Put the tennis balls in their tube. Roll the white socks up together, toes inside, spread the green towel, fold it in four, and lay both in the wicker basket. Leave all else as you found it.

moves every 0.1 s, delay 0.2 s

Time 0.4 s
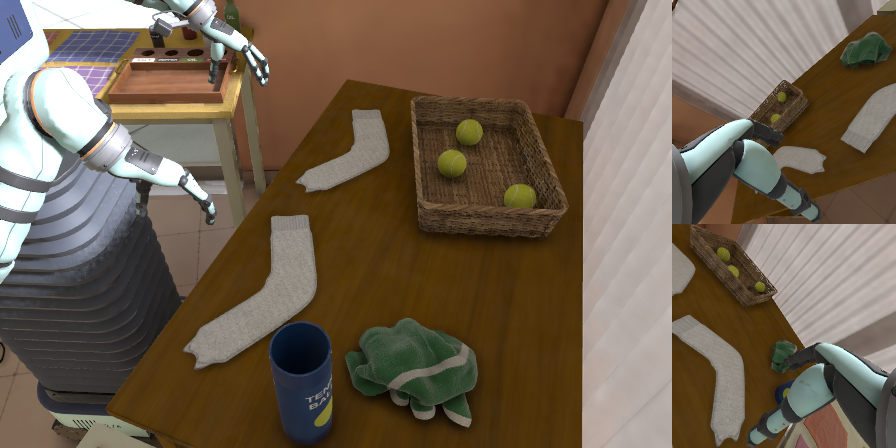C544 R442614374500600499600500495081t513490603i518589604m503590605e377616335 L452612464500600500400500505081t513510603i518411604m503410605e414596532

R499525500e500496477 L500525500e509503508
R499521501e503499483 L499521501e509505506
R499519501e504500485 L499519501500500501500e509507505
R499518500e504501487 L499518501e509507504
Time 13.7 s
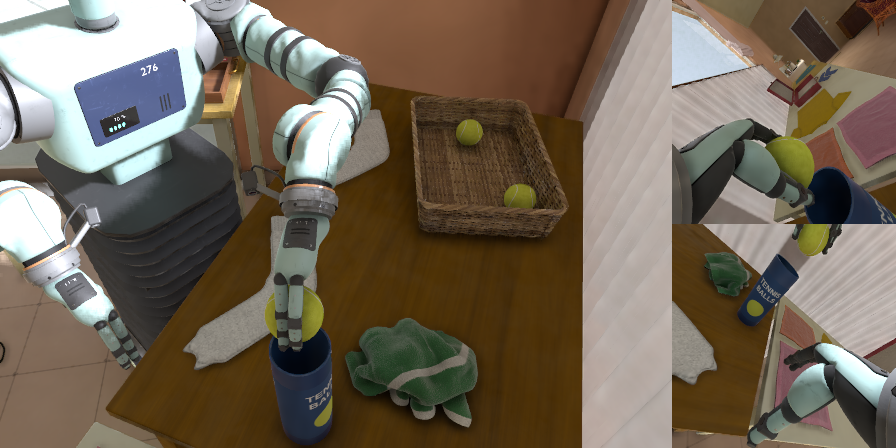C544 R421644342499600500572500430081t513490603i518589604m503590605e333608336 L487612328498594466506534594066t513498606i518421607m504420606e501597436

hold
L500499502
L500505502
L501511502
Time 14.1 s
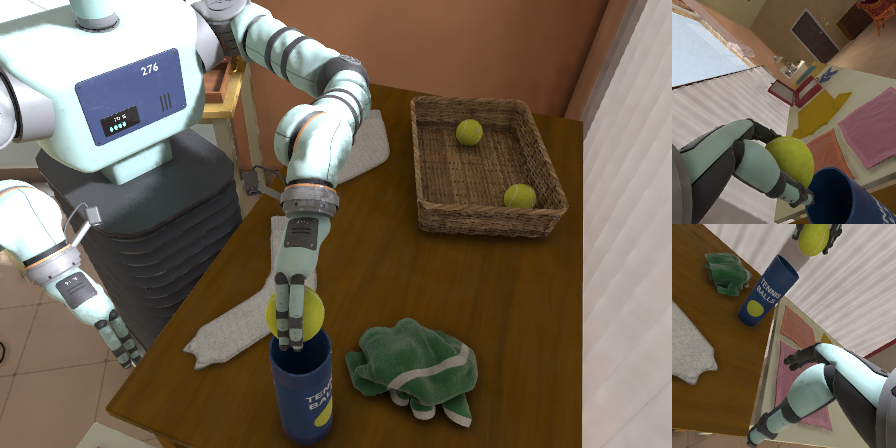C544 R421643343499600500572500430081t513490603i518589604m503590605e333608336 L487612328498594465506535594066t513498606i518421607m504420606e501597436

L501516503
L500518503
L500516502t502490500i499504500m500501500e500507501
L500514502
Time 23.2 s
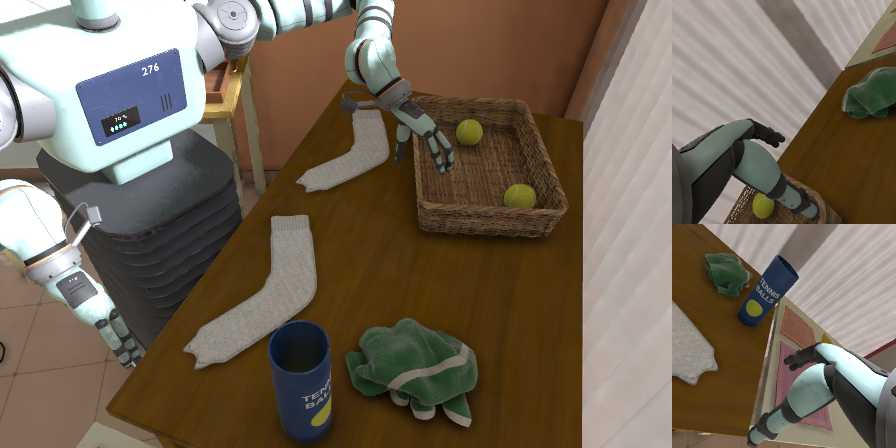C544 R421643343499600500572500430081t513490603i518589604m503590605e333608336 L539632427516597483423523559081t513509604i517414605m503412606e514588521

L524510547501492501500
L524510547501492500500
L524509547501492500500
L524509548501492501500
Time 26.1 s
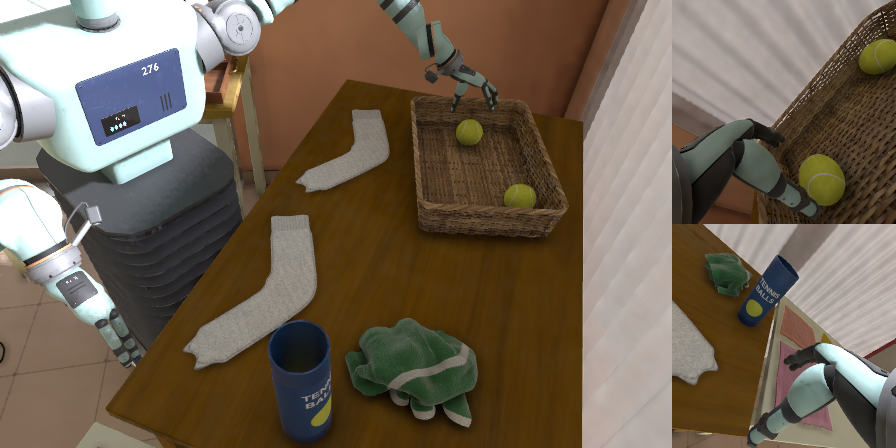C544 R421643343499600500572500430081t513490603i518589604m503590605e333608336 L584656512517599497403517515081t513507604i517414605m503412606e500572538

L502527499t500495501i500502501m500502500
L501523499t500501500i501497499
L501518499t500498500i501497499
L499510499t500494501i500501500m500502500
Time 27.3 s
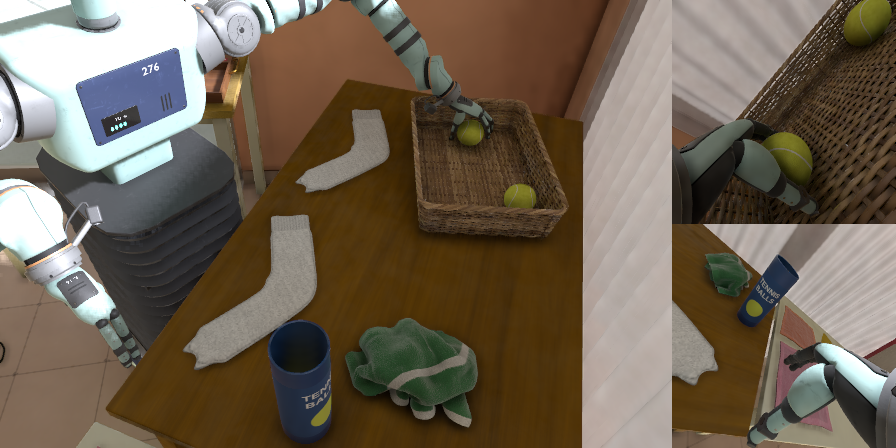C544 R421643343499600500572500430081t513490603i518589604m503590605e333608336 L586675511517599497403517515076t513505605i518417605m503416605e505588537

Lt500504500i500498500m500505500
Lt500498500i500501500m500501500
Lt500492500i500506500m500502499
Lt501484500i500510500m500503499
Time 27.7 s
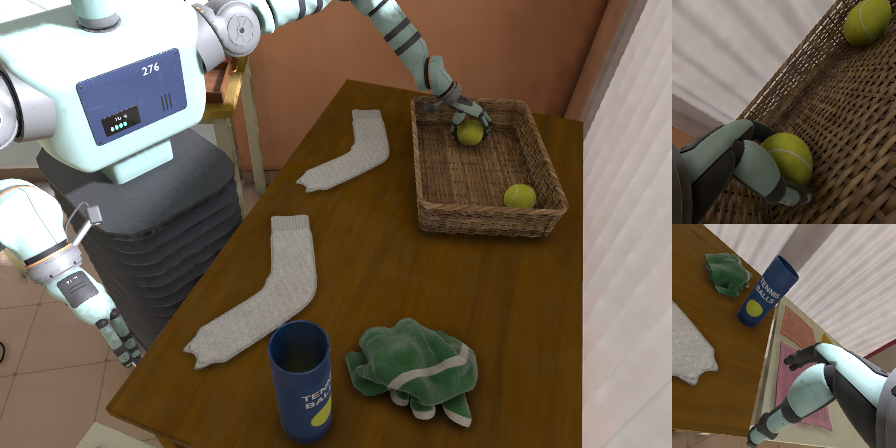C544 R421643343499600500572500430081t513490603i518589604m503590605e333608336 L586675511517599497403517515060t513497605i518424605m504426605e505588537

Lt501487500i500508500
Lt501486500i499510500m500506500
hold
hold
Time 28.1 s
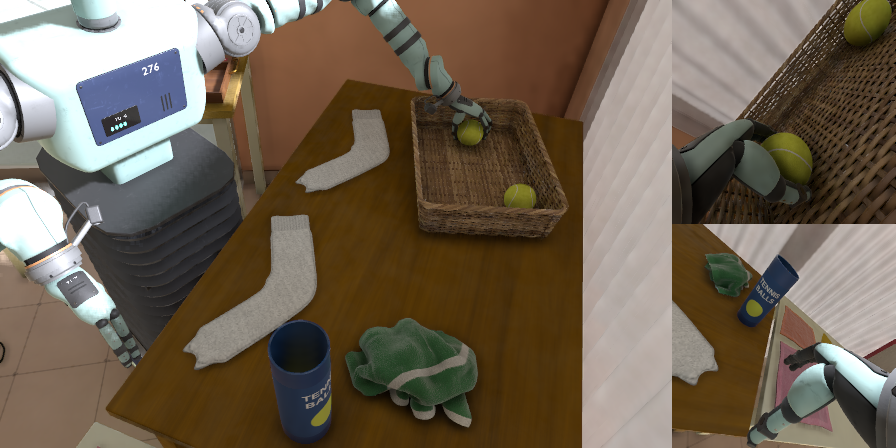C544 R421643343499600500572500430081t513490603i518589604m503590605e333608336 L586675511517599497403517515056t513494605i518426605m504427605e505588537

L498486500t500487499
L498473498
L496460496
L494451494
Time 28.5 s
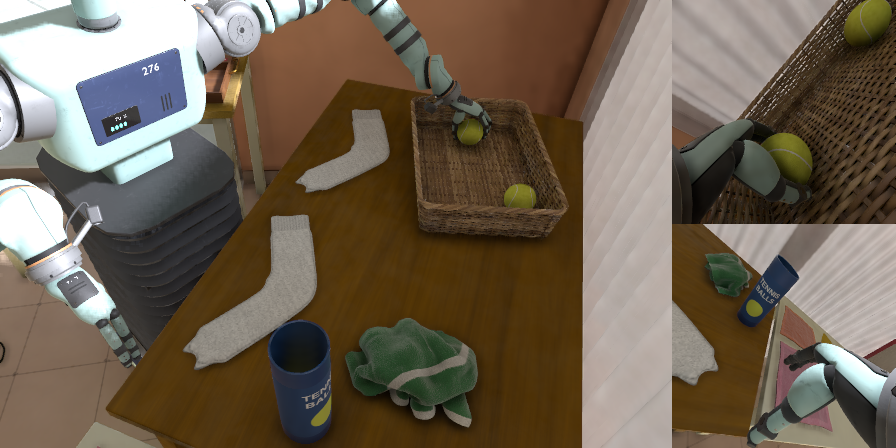C544 R421643343499600500572500430081t513490603i518589604m503590605e333608336 L586673511517599497403517515055t513494605i517427605m503428605e504586537

L490450486500502500500
L485456476500504500500
L479467466499507499500
L476477459499509499500
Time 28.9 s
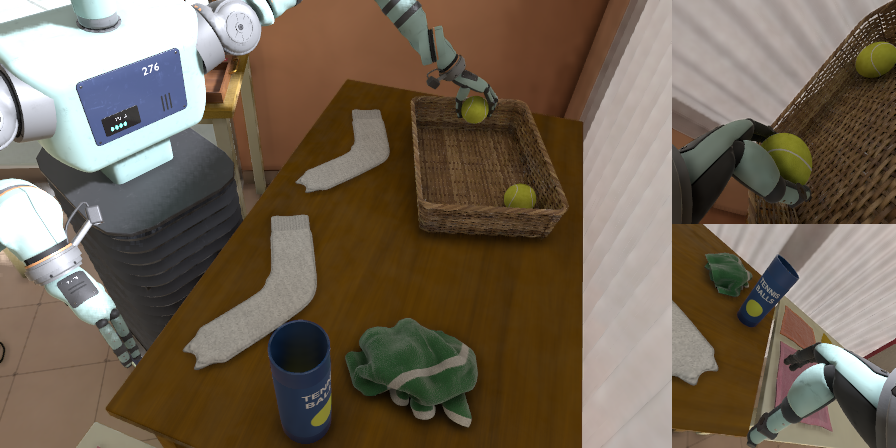C544 R421643343499600500572500430081t513490603i518589604m503590605e333608336 L585654507517598497403517516055t513494604i517427605m503428605e500572537

L475484455499509500500
L474487454499509500500
L473488455498509499500
L473488455498510499500
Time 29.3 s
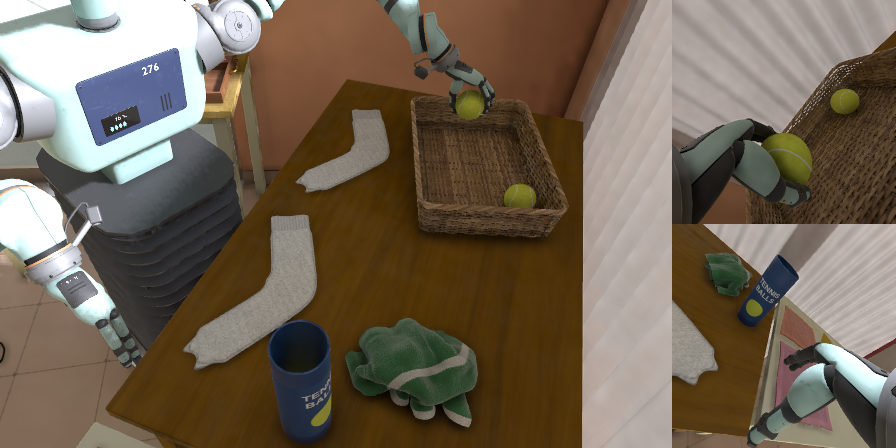C544 R421643343499600500572500430081t513490603i518589604m503590605e333608336 L575643490518598495406518527055t513494604i517427605m503428605e496565537

L474488454499510500500
L474488455499510500500
L474488455498510499500
L475488455498509499500
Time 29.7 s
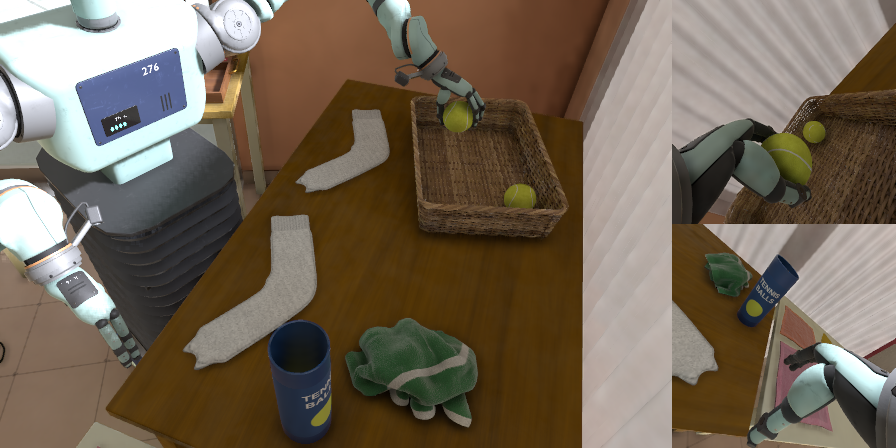C544 R421643343499600500572500430081t513490603i518589604m503590605e333608336 L564639470518598491410520540055t513494604i517427605m503428605e497566537

L475488455499509500500
L474488455499510500500e518520489
L474487455498510499500
L474487455498510499500
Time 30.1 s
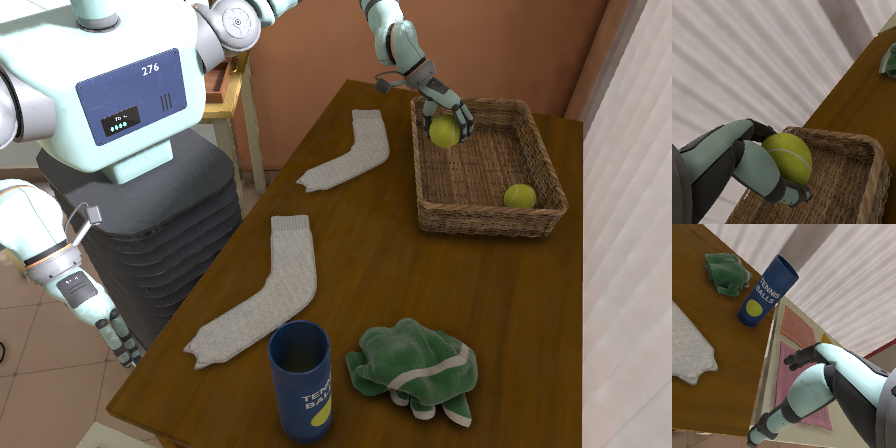C544 R421643343499600500572500430081t513490603i518589604m503590605e333608336 L553634450517598487417521552055t513494604i517427605m503428605e503573535

L474488455499510499500
L475488455499510499500
L475488455498510499500
L475487456498509499500
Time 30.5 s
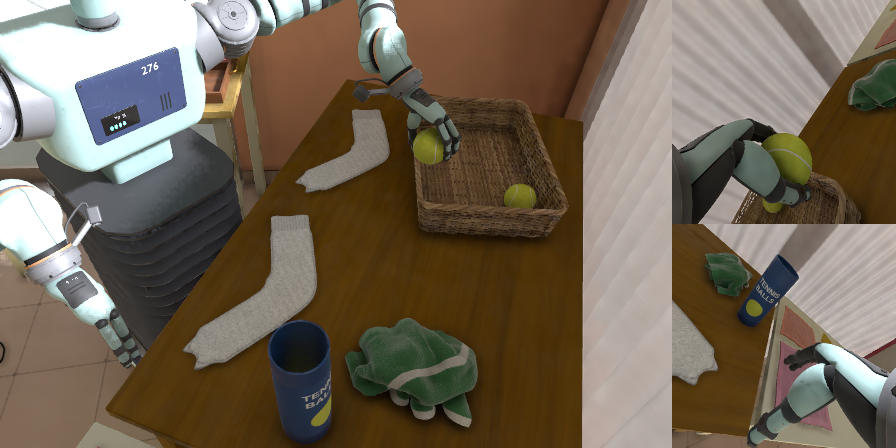C544 R421643343499600500572500430081t513490603i518589604m503590605e333608336 L542629429516597483426523563055t513494604i517427605m503428605e511582526

L475487456499509500500
L474488455499510499500
L474488455498510499500
L475488456498510499500
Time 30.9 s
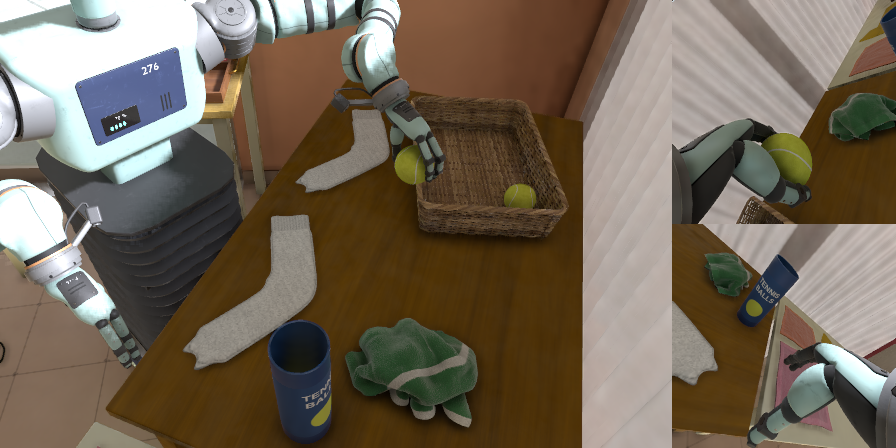C544 R421643343499600500572500430081t513490603i518589604m503590605e333608336 L531624409514597479436525573055t513494604i517427605m503428605e519591510

L475488456499509499500
L474487456499509499500
L474487456498510499500
L475488456498510500500
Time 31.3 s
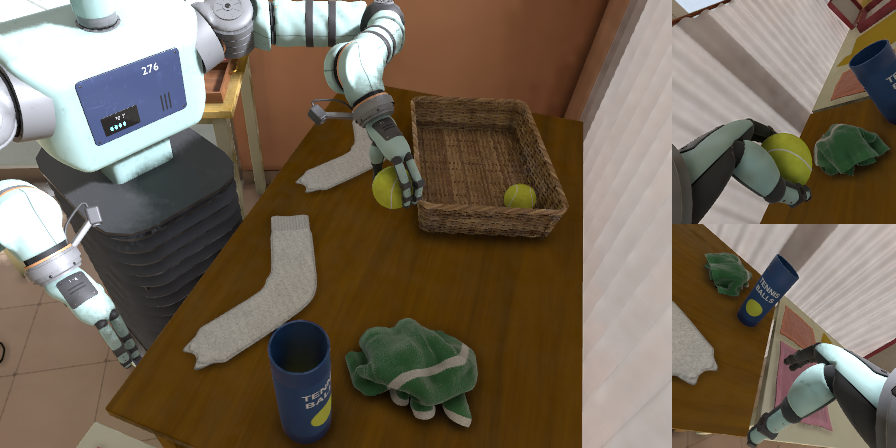C544 R421643343499600500572500430081t513490603i518589604m503590605e333608336 L520620389512596476448527581055t513494604i517427605m503428605e522595490

L475489456498509500500
L475489456498509499500e489497457
L476490456498511499500
L476491456498512499500
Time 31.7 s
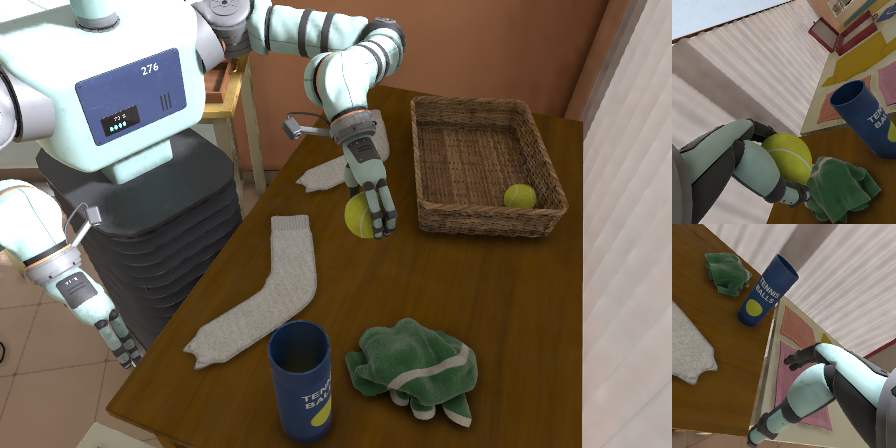C544 R421643343499600500572500430081t513490603i518589604m503590605e333608336 L509615369509596473460528587055t513494604i517427605m503428605e520596470

L476495456497514499500
L476497456497516499500
L478499458497517499500
L480501462497517499500
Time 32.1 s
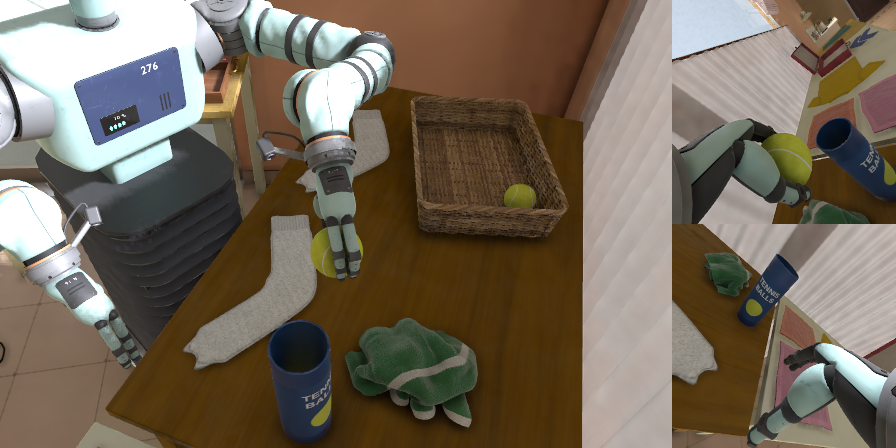C544 R421643343499600500572500430081t513490603i518589604m503590605e333608336 L498612348506595470478530593055t513494604i517427605m503428605e513595452

L484501470497514499500
L489500479497510499500
L495499490498506499500
hold
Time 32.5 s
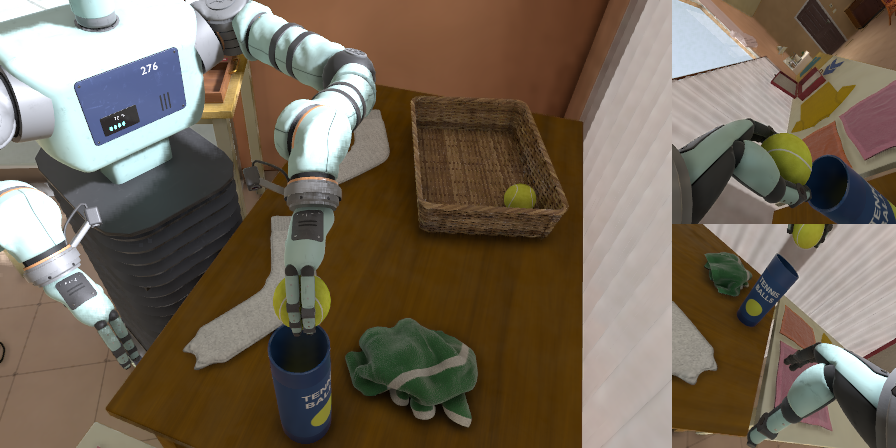C544 R421644342499600500572500430081t513490603i518589604m503590605e333608336 L488613331499595468501532595055t513494604i517427605m503428605e503596438

hold
hold
hold
hold
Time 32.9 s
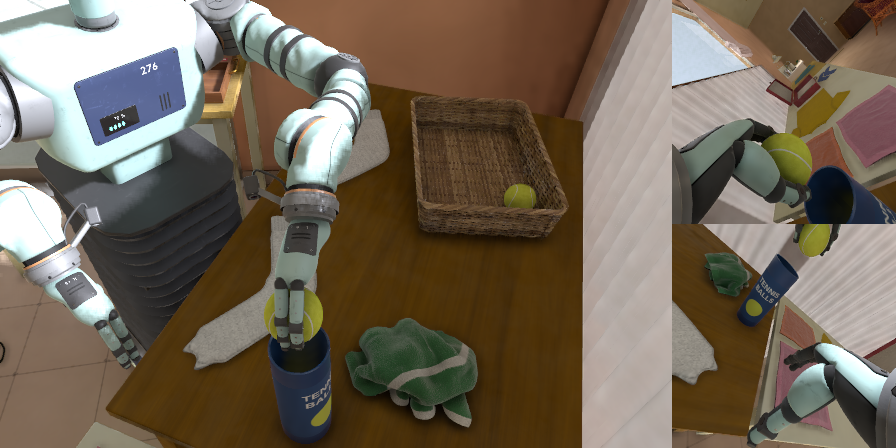C544 R421643343499600500572500430081t513490603i518589604m503590605e333608336 L487613328499594466507534594055t513494604i517427605m503428605e501596435

L500498503
L501498504
hold
hold
hold
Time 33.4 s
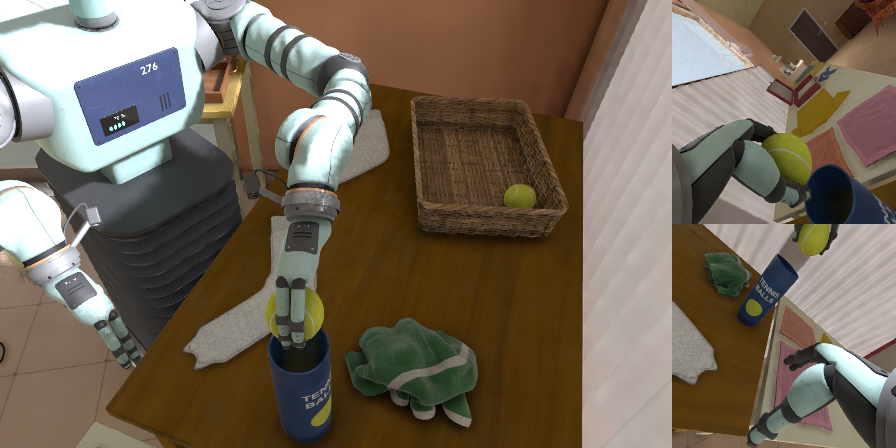C544 R421644343499600500572500430081t513490603i518589604m503590605e333608336 L487613328499594466506534594055t513494604i517427605m503428605e501596436

L500504502
L499511503
L499515504
L500517504
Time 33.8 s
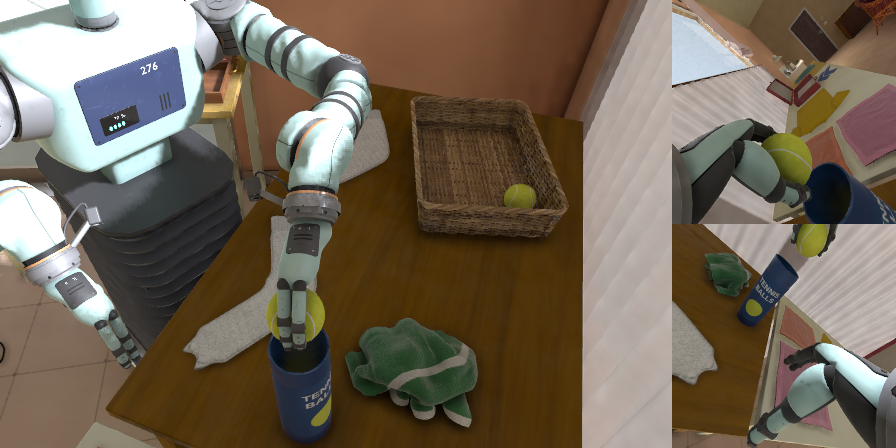C544 R421643343499600500572500430081t513490603i518589604m503590605e333608336 L487615328499594466506534594055t513494604i517427605m503428605e501597436

L499516504
L499513503
L499506502
hold
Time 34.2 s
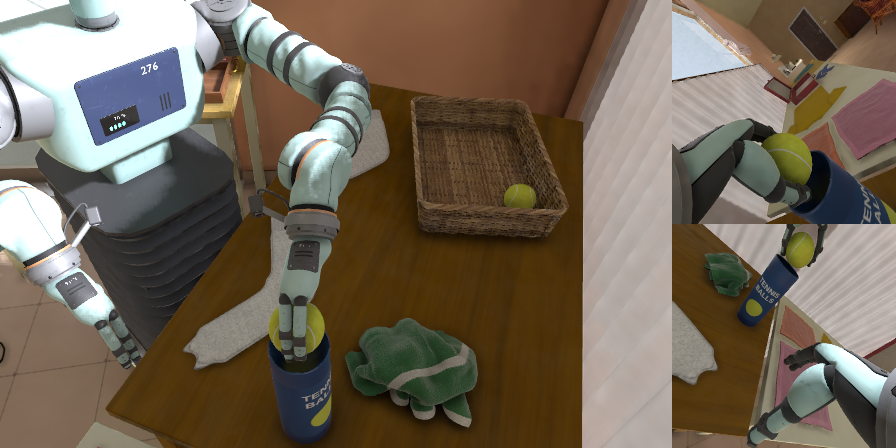C544 R421643343499600500572500430081t513490603i518589604m503590605e333608336 L487623329499594466506534594055t513494604i517427605m503428605e502602437

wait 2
Lt500494500i500505500m500503500
Lt499500500i500501500m500501500
Lt500501500i500499500m500499500
Lt500501500i500498500m500498500
Lt500501500i500498500m500497500
Lt500502500i500497500m500497500
Lt500508500i500491500m500491500
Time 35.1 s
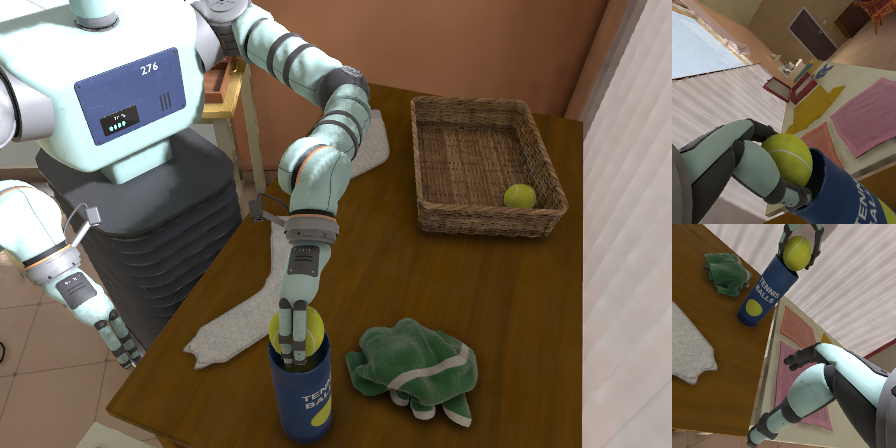C544 R421644343499600500572500430081t513490603i518589604m503590605e333608336 L487624329499594466506534594059t512497604i518425605m503426605e502603438

Lt501514499i500488499m500488500
Lt501514497
Lt501511496i500497499
L500500502t501509496
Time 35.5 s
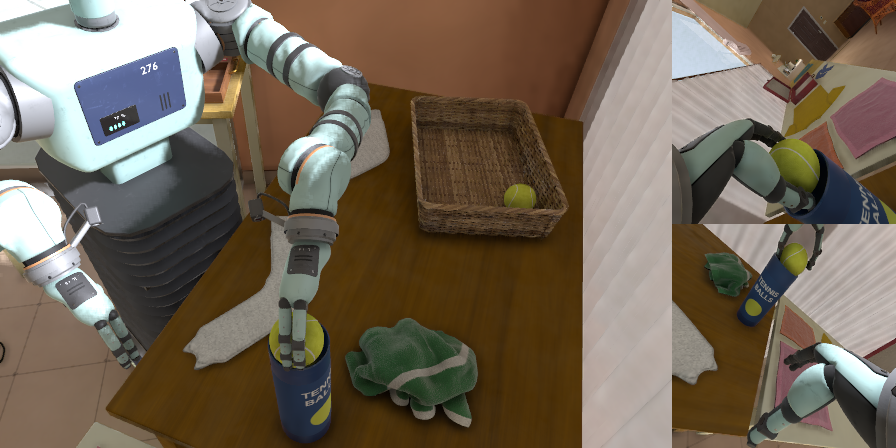C544 R421643343499600500572500430081t513490603i518589604m503590605e333608336 L487624329499594466506534594075t512504605i518415605m503418606e502603438

Lt500510496
L502494504t499511496
L504484507
L511477514500498500500t500506498
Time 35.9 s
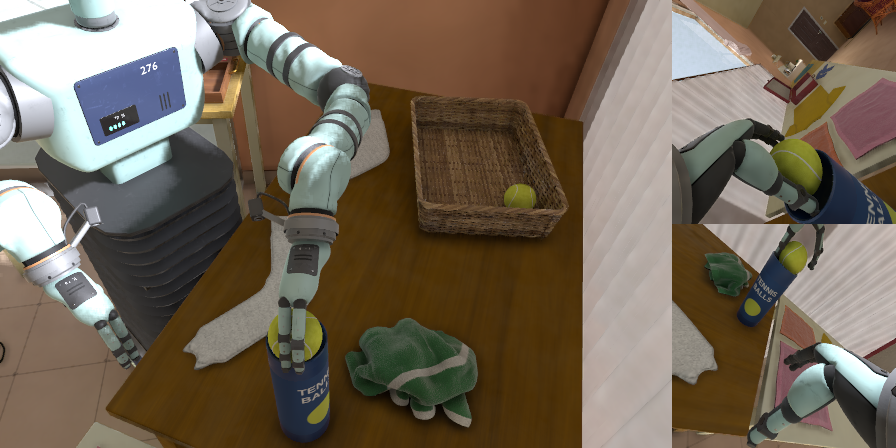C544 R421644343499600500572500430081t513490603i518589604m503590605e333608336 L487624329498594466506534594081t514506604i518413604m503413606e502603438

L520477525501495498500t500497502
L528484533502493496500t500494503
L532494538503491495500
L534502540503490495500t500497501
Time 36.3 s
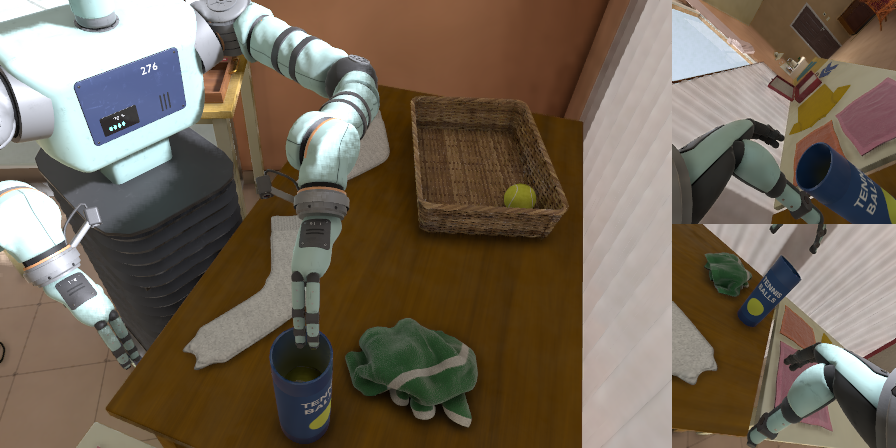C544 R421644342499600500572500430081t513490603i518589604m503590605e333608336 L492616335501594467503533594081t513515602i518413604m503413606e507599442

L534506539503491495500e518498535
L534508539502493496500
L534510539502493496500
L533510539502494497500
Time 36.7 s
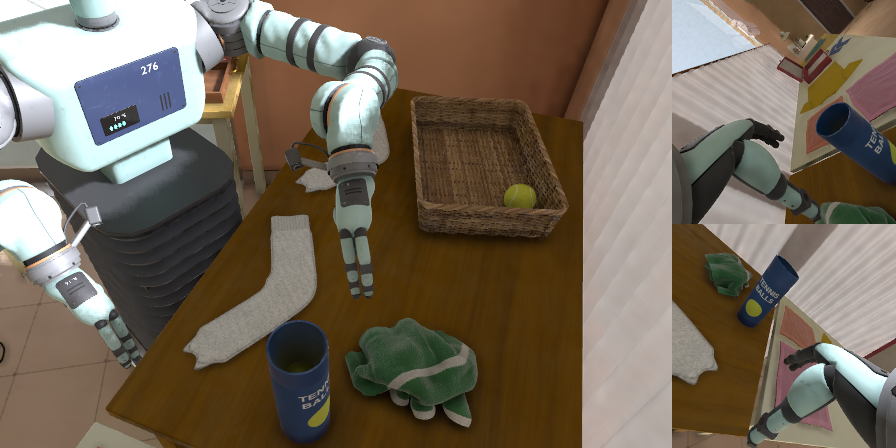C544 R421643343499600500572500430081t513490603i518589604m503590605e333608336 L507616351513595471493530595081t513509604i518413604m503413606e515598457

L533512539502495498500
L533513538501496498500
L533513538501497498500
L533513538502496498500
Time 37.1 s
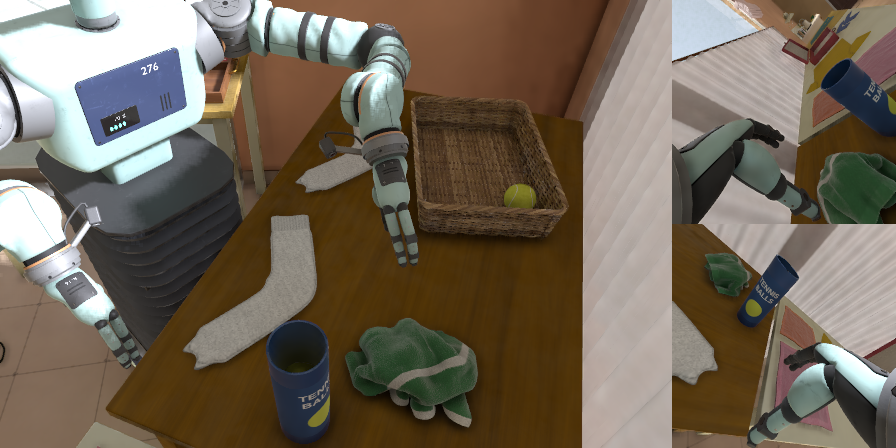C544 R421643343500600500572500430081t513490603i518589604m503590605e333608336 L522622368519595474486529595081t513509604i518413604m503413606e521599474

L533513537502496498500
L533513537501496498500
L533514538501496498500
L533514538501496498500
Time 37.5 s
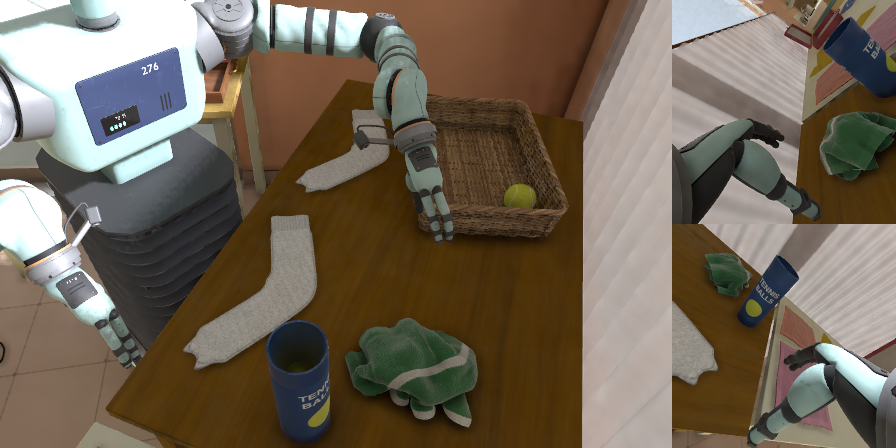C544 R421643343499600500572500430081t513490603i518589604m503590605e333608336 L537628384523594477481527594081t513509604i518413604m503413606e522600490

L533513537501496498500
L532513537501496498500
L532513537501497497500
L533513537501496497500
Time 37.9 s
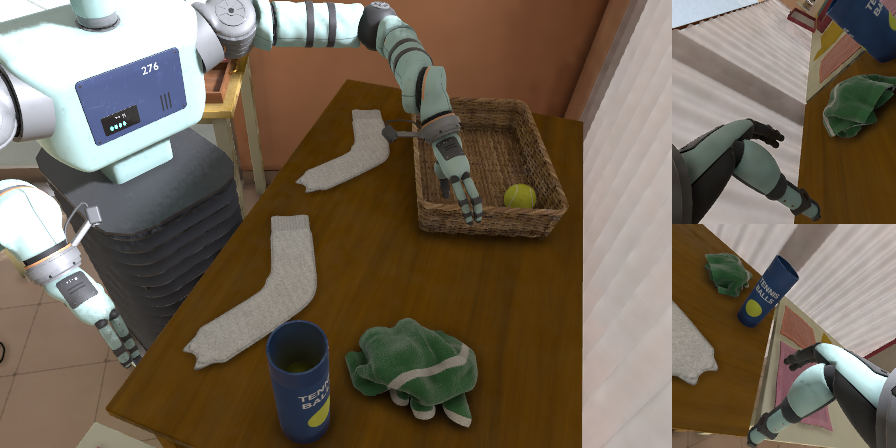C544 R421643343499600500572500430081t513490603i518589604m503590605e333608336 L552635401527594480477527593081t513509604i518413604m503413606e520600504

L533513537501496498500
L532513538502496498500
L532513537502496498500
L533513537501496498500e497499508
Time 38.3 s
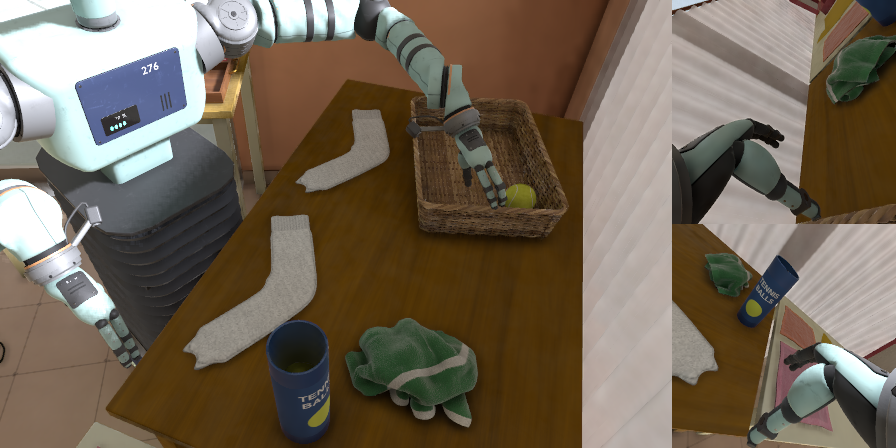C544 R421643343499600500572500430081t513490603i518589604m503590605e333608336 L567641417532593482472527592081t513509604i518413604m503413606e518599513

L533513537501496498500
L532512537501496497500
L531512536501496497500
L528511532501497498500
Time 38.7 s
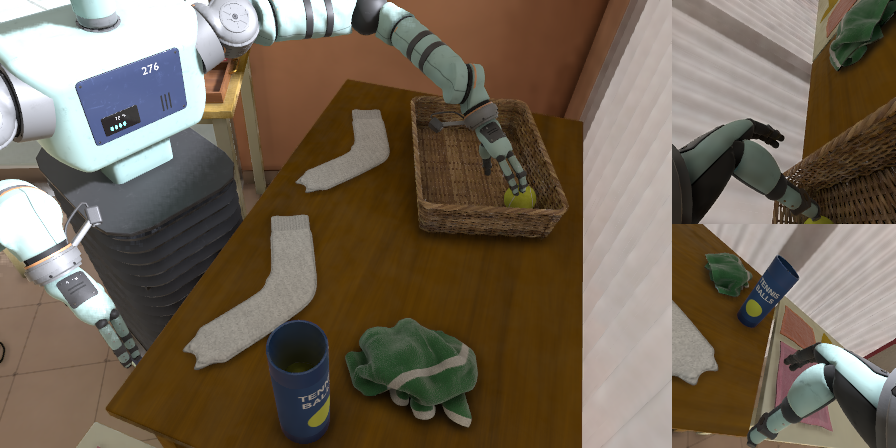C544 R421643343499600500572500430081t513490603i518589604m503590605e333608336 L582648434535593486468526591081t513509604i518413604m503413606e516598518

L522509525501498498500
L513505516
L504501507501499499500
hold
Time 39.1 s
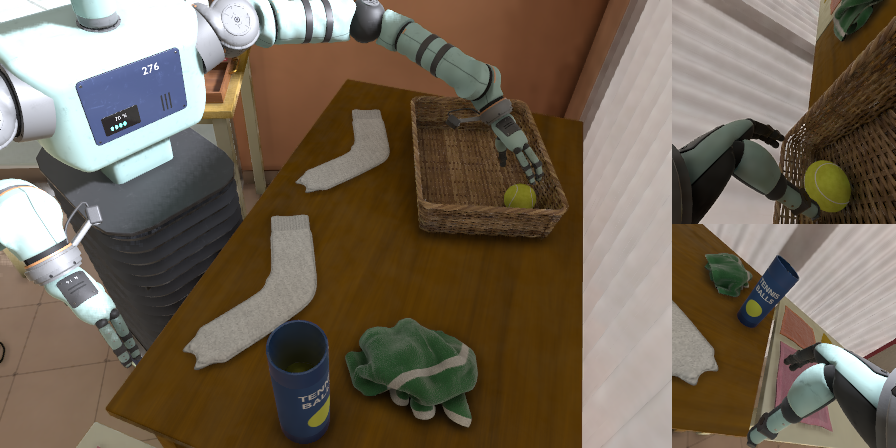C544 R421643343499600500572500430081t513490603i518589604m503590605e333608336 L595653447538592489465526590081t513509604i518413604m503413606e515604518

hold
L499498500
L499501499500501500500t500496501i500504501
L499508498501504500500t500492502i500507502m500501500
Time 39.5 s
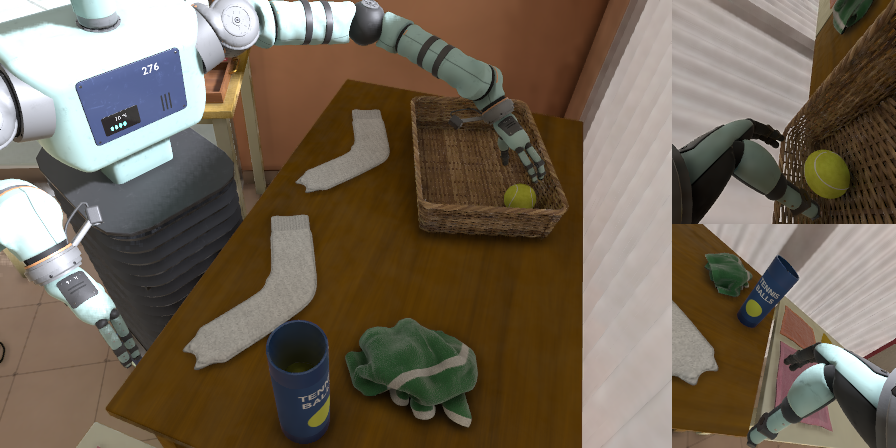C544 R421643343499600500572500430081t513490603i518589604m503590605e333608336 L596654449539592490464525590081t513509604i518413604m503413606e515604518

L500517497503507499500t499497501i500503501
L502525495504508498500m500503500
L505528495503507499500
L507527496i500499500
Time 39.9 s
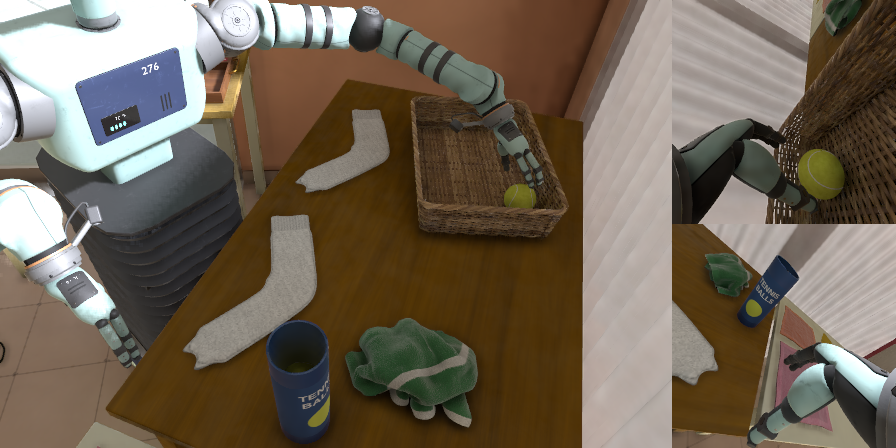C544 R421643343499600500572500430081t513490603i518589604m503590605e333608336 L597658448539592489469524592076t513504605i518418606m503413605e516609516

L507523497501501499500
L507518498
L505512498
L501505499500500500500
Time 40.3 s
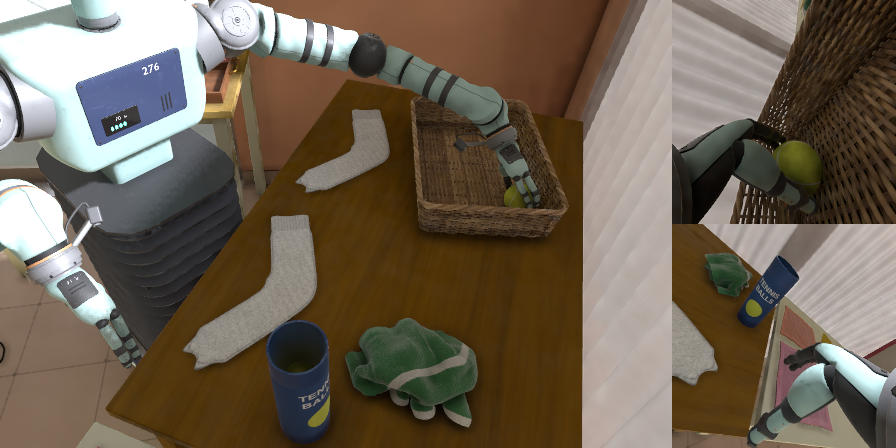C544 R421643343499600500572500430081t513490603i518589604m503590605e333608336 L600671446539592489476521595077t512505605i518416606m503416605e516619506

L499499500
hold
hold
hold
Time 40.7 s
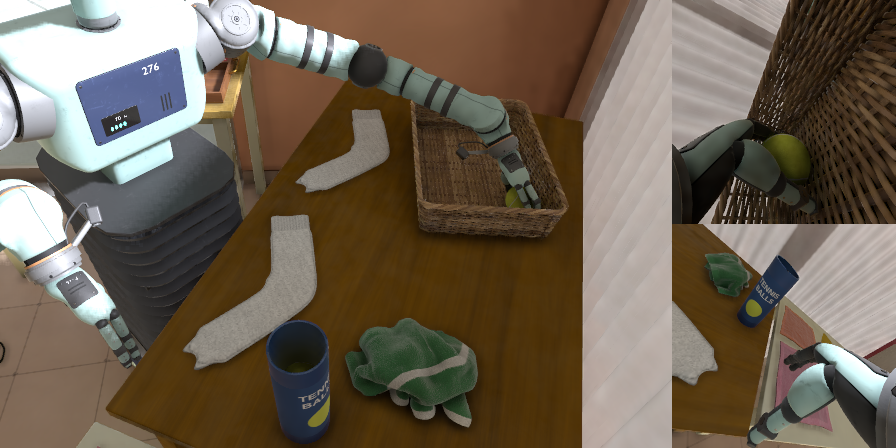C544 R421643343499600500572500430081t513490603i518589604m503590605e333608336 L601675445539592489476521595077t512505605i518416606m503416606e516621501

hold
L498497499
hold
hold
hold
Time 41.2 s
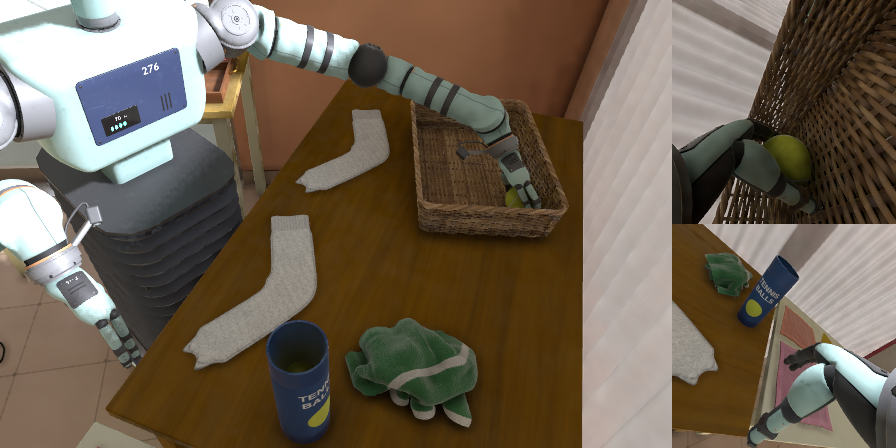C544 R421643343499600500572500430081t513490603i518589604m503590605e333608336 L601674445539592489476521595077t512505605i518416606m503416606e516621501

Lt500496500i500505500m500505500
Lt500490500i500510500m500511500
Lt500490500i500510500m500511500
Lt500491499i500508499m500504499
Lt500502500i500498500
Lt500497500i500501500m500501500
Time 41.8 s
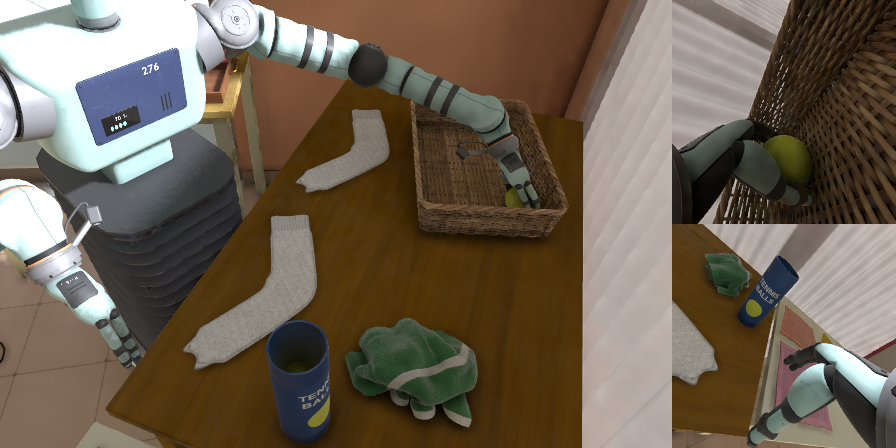C544 R421643343499600500572500430081t513490603i518589604m503590605e333608336 L601674445539592489476521595061t513498605i518424606m503425606e516621501

Lt500492500i500504500m500504500
Lt501487500i500508500m500505500
hold
Lt500487500i500510500m500507500
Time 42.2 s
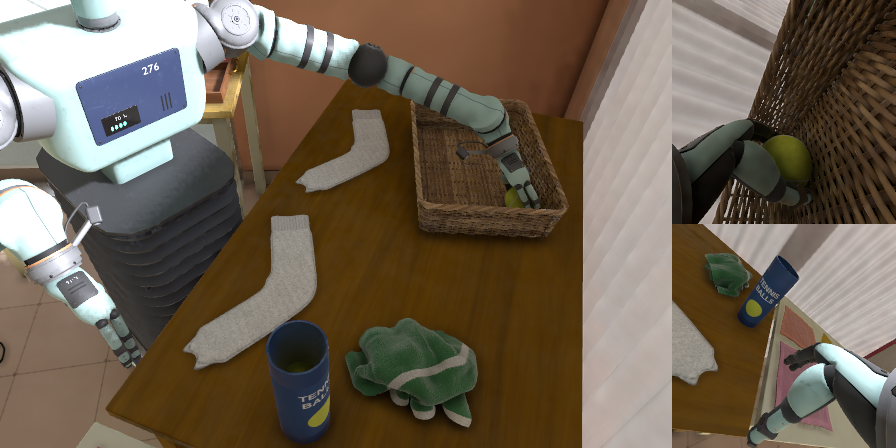C544 R421643343499600500572500430081t513490603i518589604m503590605e333608336 L601674445539592489476521595059t513496605i518425605m503425605e516621501

hold
hold
L497486500t500487499
L496472499
L495459497e504475515
